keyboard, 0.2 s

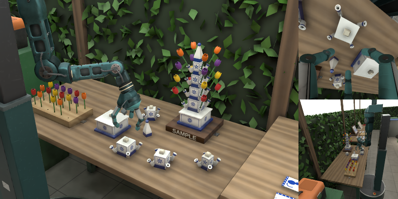R -97 723 1223, -6 99 13, -76 -13 63, 80, tips 0 -49 152, 42 24 153, -42 24 153. Base. Camera 836, -1 45 89, 100 1 0

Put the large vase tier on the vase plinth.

> a6 f2 s37 k4 q3 l2
